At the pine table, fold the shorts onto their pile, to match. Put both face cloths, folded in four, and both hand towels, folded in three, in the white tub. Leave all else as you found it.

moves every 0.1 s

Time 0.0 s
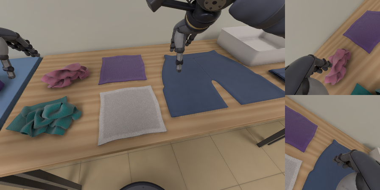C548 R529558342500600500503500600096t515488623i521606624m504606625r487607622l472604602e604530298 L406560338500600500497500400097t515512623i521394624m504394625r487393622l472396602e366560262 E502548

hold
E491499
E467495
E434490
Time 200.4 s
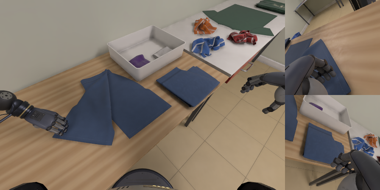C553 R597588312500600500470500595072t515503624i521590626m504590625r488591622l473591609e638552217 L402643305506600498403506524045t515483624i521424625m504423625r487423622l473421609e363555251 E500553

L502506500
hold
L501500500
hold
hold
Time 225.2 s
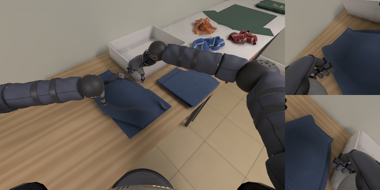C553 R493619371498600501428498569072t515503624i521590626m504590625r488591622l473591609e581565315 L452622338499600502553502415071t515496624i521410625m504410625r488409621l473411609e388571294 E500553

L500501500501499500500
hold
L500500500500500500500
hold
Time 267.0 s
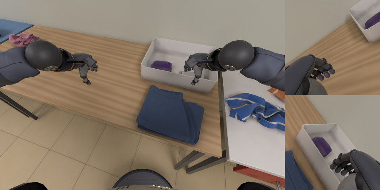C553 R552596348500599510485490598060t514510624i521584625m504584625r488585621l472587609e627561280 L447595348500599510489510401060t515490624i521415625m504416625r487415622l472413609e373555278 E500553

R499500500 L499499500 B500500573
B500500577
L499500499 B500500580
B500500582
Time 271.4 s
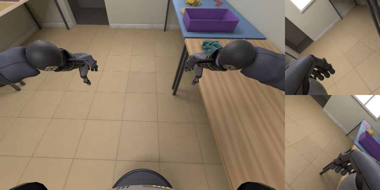C553 R553596348500599510485490598060t514510624i521584625m504584625r488585621l472587609e627561281 L447595348500599510489510401060t515490624i521415625m504416625r487415622l472413609e374555279 E500553

B572500500
B573500500
B574500500
B575500500
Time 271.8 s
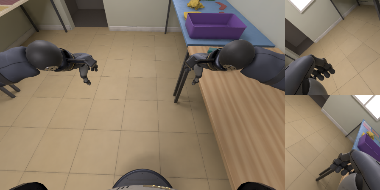C553 R553596348500600510485490598060t514510624i521584625m504584625r488585621l472587609e627561284 L447595348500599510489510401060t515490624i521415625m504416625r487415622l472413609e374555283 E500553

B575499500
B575499500
B574500501
B573500502
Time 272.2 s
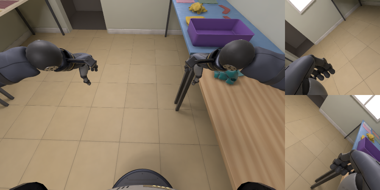C553 R553596348500600510485490598060t514510624i521584625m504584625r488585621l472587609e627561280 L447595348500599510489510401060t515490624i521415625m504416625r487415622l472413609e373555278 E500553

B571500500
B569500500
B567500500
B564500500
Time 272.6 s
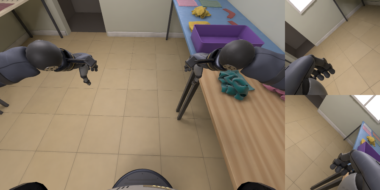C553 R553596348500600510485490598060t514510624i521584625m504584625r488585621l472587609e627561284 L447595348500600510489510401060t515490624i521415625m504416625r487415622l472413609e374555282 E500553

B561500500
B558500500
B555500500
B551500500
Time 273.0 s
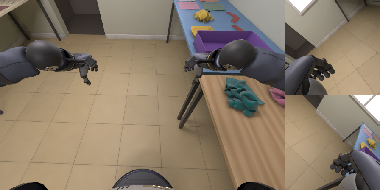C553 R553596348500600510485490598060t514510624i521584625m504584625r488585621l472587609e627561280 L447596348500600510489510401060t515490624i521415625m504416625r487415622l472413609e374555278 E500553

B547500500
B542500500
B538500500
B533500500
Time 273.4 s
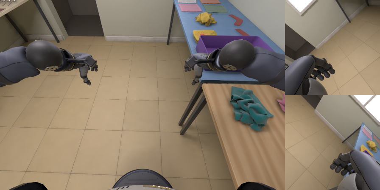C553 R553596348500600510485490598060t514510624i521584625m504584625r488585621l472587609e627561280 L447596348500600510489510401060t515490624i521415625m504416625r487415622l472413609e374555278 E500553

B528500500
B523500500
B518500500
B512500500
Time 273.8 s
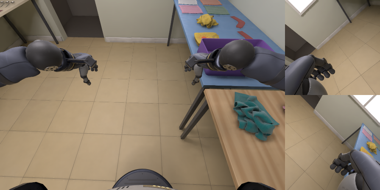C553 R553596348500600510485490598060t514510624i521584625m504584625r488585621l472587609e627561281 L447596348500600510489510401060t515490624i521415625m504416625r487415622l472413609e374555279 E500553

B507500500
hold
hold
hold
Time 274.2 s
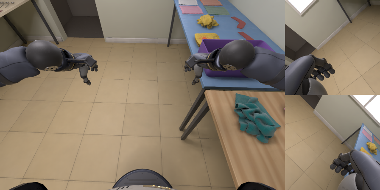C553 R553596348500600510485490598060t514510624i521584625m504584625r488585621l472587609e627561280 L447595348500599510489510401060t515490624i521415625m504416625r487415622l472413609e374555279 E500553

hold
hold
hold
B502500497
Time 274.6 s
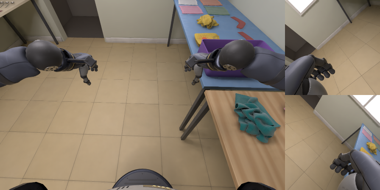C553 R553596348500600510485490598060t514510624i521584625m504584625r488585621l472587609e627561280 L447595348500599510489510401060t515490624i521415625m504416625r487415622l472413609e374555278 E500553

B505500490
B509500481
B513500472
R502501501 L502501502 B518499464
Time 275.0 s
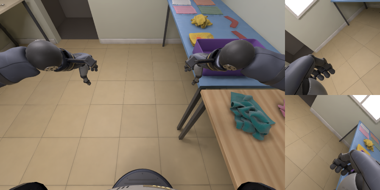C553 R553596348500599510485490598060t514510624i521584625m504584625r488585621l472587609e627561281 L447595348500599510489510401060t515490624i521416625m504416625r487415622l472413609e374555279 E500553

B522499457
B525499451
B527499445
L501499500 B530498437
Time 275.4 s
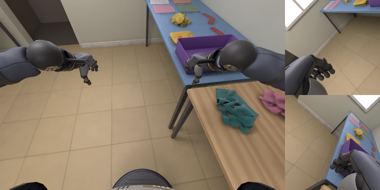C553 R553596348500600510485490598060t514510624i521584625m504584625r488585621l472587609e629561279 L448596348500599510489510401060t515490624i521416625m504416625r487415622l472413609e375555283 E500553

R501500500 B534498431
B536498428
B537497425
R501500500 B539497420
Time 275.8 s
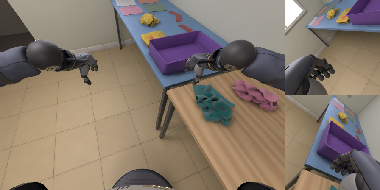C553 R553596348500600510485490598060t514510624i521584625m504584625r488585621l472587609e628561280 L448595348500600510489510401060t515490624i521415625m504416625r487415622l472413609e374555279 E500553

B540497419
L501500500 B540497419
B540497418
L501500500 B540497419
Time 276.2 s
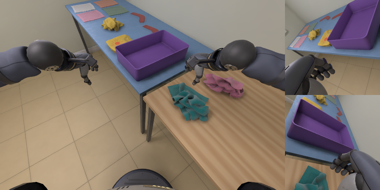C553 R553596348500600510485490598060t514510624i521584625m504584625r488585621l472587609e628561280 L448595348500600510489510401060t515490624i521415625m504416625r487415622l472413609e374555279 E500553

B540497420
B538497423
B536497426
B534497431
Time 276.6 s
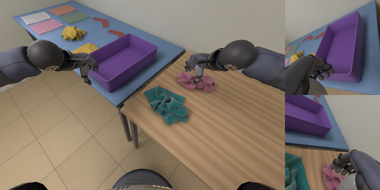C553 R553596348500600510485490598060t514510624i521584625m504584625r488585621l472587609e628561279 L448596348500600510489510401060t515490624i521415625m504416625r487415622l472413609e374555279 E500553

L500499498 B532497437
B529498443
R499500499 B526498449
B523498455
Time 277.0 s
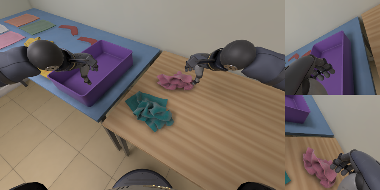C553 R553596348500600510485490598060t514510624i521584625m504584625r488585621l472587609e627561279 L448596348500600510489510401060t515490624i521415625m504416625r487415622l472413609e374555279 E500553

R499499499 L499499499 B519499462
B515499471
B511499478
R499499499 L499499498 B507499485
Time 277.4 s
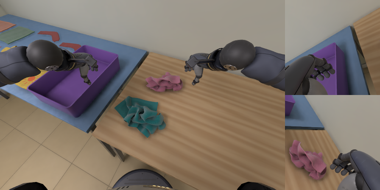C553 R553596348500600510485490598060t514510624i521584625m504584625r488585621l472587609e627561280 L447595348500600510489510401060t515490624i521415625m504416625r487415622l472413609e374555279 E500553

L499500498
R499499499
hold
hold
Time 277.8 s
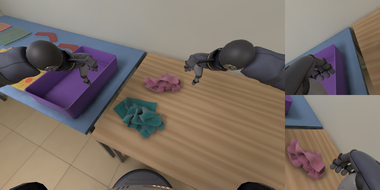C553 R553595348500600510485490598060t514510624i521584625m504584625r488585621l472587609e627561280 L447595348500599510489510401060t515490624i521415625m504416625r487415622l472413609e374555279 E500553

hold
hold
hold
hold
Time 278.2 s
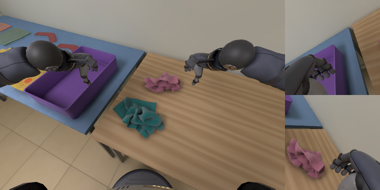C553 R553596348500600510485490598060t514510624i521584625m504584625r488585621l472587609e627561280 L447596348500599510489510401060t515490624i521415625m504416625r487415622l472413609e374555279 E500553

hold
R497502500500496500500 L501502499500502500500i500501500r500501500 B500500500
R494505499500492500500t501502500i500499500r500499500l500499500 L503505498500505500500t500498500r500502500l500501500
R490508499500488500500t501501500m500498500 L504508497500507500500t500499500i500502500m500501500
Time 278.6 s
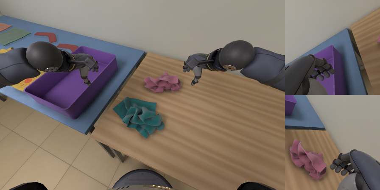C553 R551597348500600510479490597059t515510624i521584625m504584625r488585621l472586609e627561280 L448597347501599510485510402060t515490624i521416625m504416625r487416622l472414609e373556278 E500553

R487510499499485500500m500499500r500498500l500498500 L505510496499508500500t500499500i500501500m500501500r500502500l500502500
R486512499499484500500t500505500i500497500m500498500r500498500 L506512497499509500500t500495500i500503500m500502500
R486513499500484501500t500502500m500497500r500498500l500498500 L506514497499509500500t500497500m500503500r500502500l500502500
R485514499500484501500t500505500m500498500r500498500 L507515496500509500500t500496500m500501500
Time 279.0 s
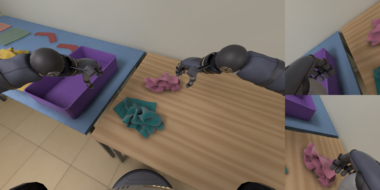C553 R545602348498600509457491590054t515513624i521581625m504582626r488582621l472584609e627563280 L451602346502600509473509404054t515487624i521419625m504418625r487418622l472416609e373557277 E500553

R485515499499484500500t500501500i500498500m500498500r500498500l500498500 L507514496500509500500t500499500i500502500m500502500r500502500l500502500
R484515499499484500500t500504500i500498500 L507515497499509500500t500496500i500502500
R484515500500484501500t499500500m500498500r500498500l500498500 L507515497499509499500t500499500i500502500m500503500r500502500l500502500
R484516500500484501500t500504500i500498500 L508516497500509499500t500497500i500502500m500501500
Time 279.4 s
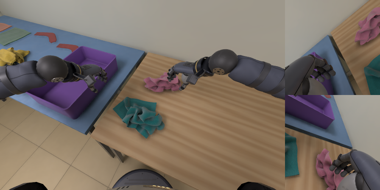C553 R539608347495600507437492577049t515516624i521579625m504580626r488580621l472582609e625566283 L454608345503600508460508409049t515484624i521421625m504420625r487420622l473418609e373560277 E500553

R484517499499484500500t499500500i500499500r500498500 L508517497500509500500t500501500i500501500m500502500
R483518499499484500500t500499500m500499500 L509518496500509500500r500501500
R483518500500484501500t500499500m500499500l500499500e490505511 L509519496500509500500t500501500m500501500r500501500l500501500
R483519500501484501500 L509519497500510500500
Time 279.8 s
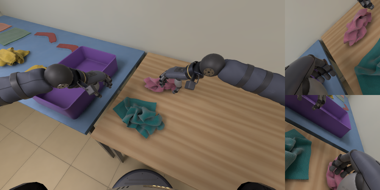C553 R532615347494600505422492562048t515516624i521578625m504579626r488579621l472581609e621569287 L457615343504600507449508414048t515484624i521422625m504422625r487421622l472419609e374563277 E500553

R482520500501484500500t500501500i500499500 L510520497500510499500r500501500
R481523500500484500500m500499500 L510521497500509499500t500499500i500501500m500501500
R481523500500484500500r500499500 L510523497500509500500e505504507
R481523500500484500500 L511524497501509500500t500495500i500503500m500502500e505505507
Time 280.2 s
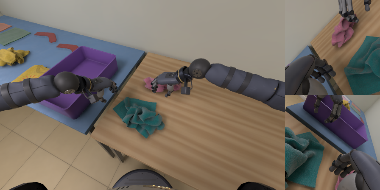C553 R523625347492600503408492539046t515517624i521577625m504578626r488578621l472580609e614574293 L462625342505600506436508424047t515484624i521422625m504423625r488422622l472420609e376565280 E500553

R481524500500484501500 L511523498501509500500t500499500i500501500m500501500
R484520500500487501500 L509519498500507500500
R489513500500491500500 L506513498500505499500t500502500i500499500m500499500
R495506500 L503507498500503499500
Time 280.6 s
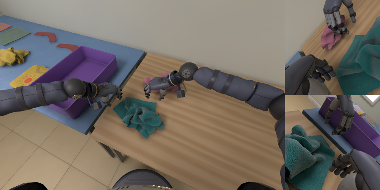C553 R516634347491600501402491520046t515517624i521577625m504577626r488578622l472580609e607579297 L466634341507600506428509431045t515483624i521423625m504423625r488422622l472420609e378568282 E500553

R499501500501499500500 L501502499500501500500
hold
hold
R500500500
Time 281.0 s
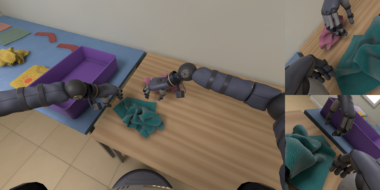C553 R516634347491600502402491519046t515517624i521577625m504577626r488578622l472580609e607579297 L466634341507600506427509432046t515483624i521423625m504423625r488422622l472420609e378569282 E500553

hold
R500503500 L500502500
R500507499 L500507500
R500513499 L500514500
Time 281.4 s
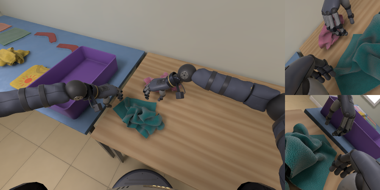C553 R516635347491600502402491519046t515517624i521577625m504577626r488578622l472580609e607580297 L466635341507600506427509432046t515483624i521423625m504423625r488422622l472420609e378569282 E500553

R499519499 L500519500
R499522499 L500521500
R499522498 L500522500
R499518498 L500518500
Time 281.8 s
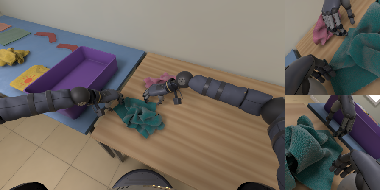C553 R515644347491600502402491519046t515517624i521577625m504577626r488578622l472580609e605584296 L466644341507600506427509432046t515483624i521423625m504423625r488422622l472420609e380574283 E500553

R500514499 L500513500
R500508500 L500508500
L500504500
R500501500499500500500
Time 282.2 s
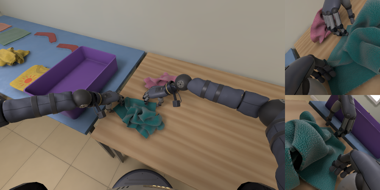C553 R515648346491600502402491519046t515517624i521577625m504577626r488578622l472580609e604586296 L466648341507600506428509432046t515483624i521423625m504423625r488422622l472420609e380576283 E500553

hold
hold
hold
R500502500 L500501500
R500504500 L500502500
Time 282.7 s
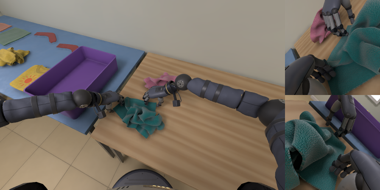C553 R515649346491600501402491519046t515517624i521577625m504577626r488578622l472580609e604586296 L466649341507600506428509432046t515483624i521423625m504423625r488422622l472420609e380576283 E500553

R499505500 L500502500
R499505499 L500502500
R500506499
L501502501
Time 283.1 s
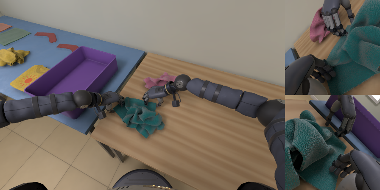C553 R515649347492600501402492519047t515516624i521577625m504577626r488578622l472580609e604587296 L466649341506600506428509432046t515483624i521423625m504423625r488422622l472420609e381576283 E500553

L501502501
R500505499500500501500
L500503501
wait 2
R500505500i500499500m500499500r500495500l500495500 Lt500498500r500505500l500505500
